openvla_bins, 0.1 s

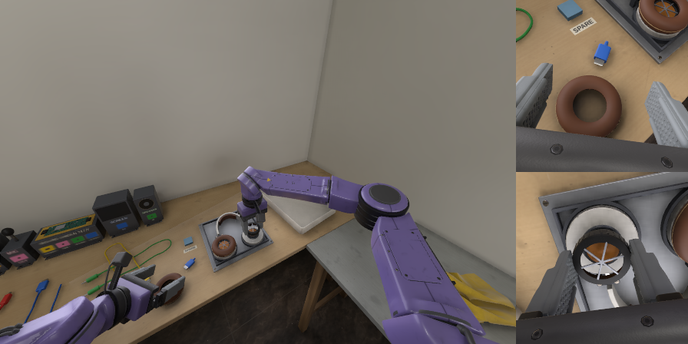R -20 208 648, 0 86 51, -87 25 -42, 54. L -259 292 479, 25 16 96, 95 17 -27, 94. Base. Camera 571, 0 -86 -51

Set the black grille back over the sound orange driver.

128 128 128 128 128 128 133 127 129 127 128 128 128 254 128 128 128
